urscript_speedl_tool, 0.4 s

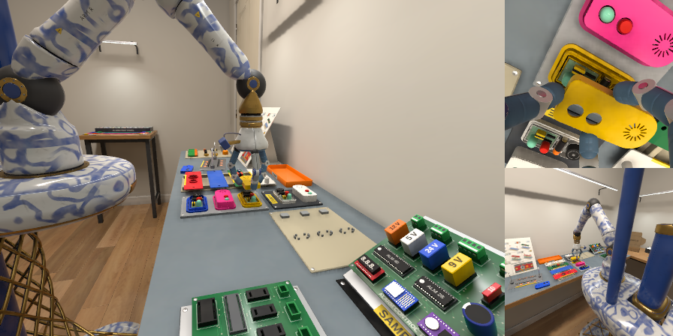R 0 199 602, 1 100 0, -25 0 97, 47, tips 0 -31 146, 28 16 147, -28 16 146. Base. Camera 265, 0 26 97, 100 -2 0

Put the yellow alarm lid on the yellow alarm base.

speedl(in_tool([0.006, -0.034, 0.048, 0.00, 0.00, 0.00]), a=5)
rq_move(197)
set_thumb([0.000, 0.000, 0.000])
set_index([0.000, 0.000, 0.000])
set_middle([0.000, 0.000, 0.000])
set_base([0.000, 0.000, 0.000])
